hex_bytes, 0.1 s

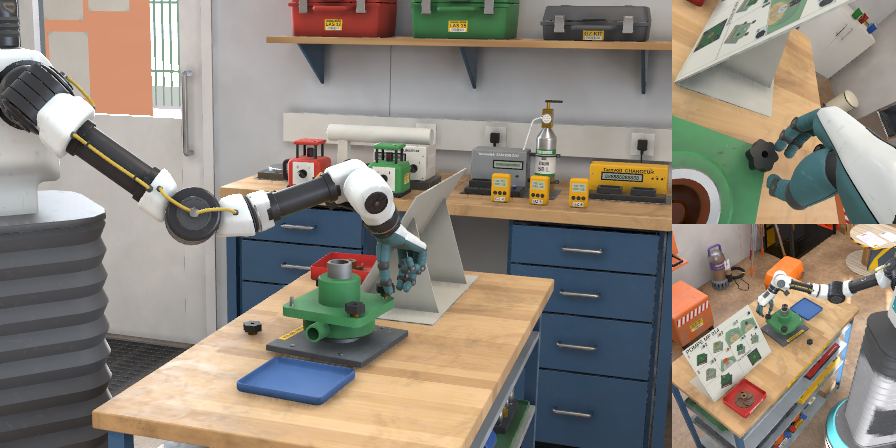R 119 502 1829, 1 100 0, 65 0 76, 28, tips 15 27 124, 23 70 125, 6 69 125, -10 40 65, -21 39 59. Base. Camera 615, 0 20 98, 100 -1 0

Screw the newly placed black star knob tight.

800800800800800800C8C8018937DC8047C47EA8007C37E88038017EA8008007EC800800800
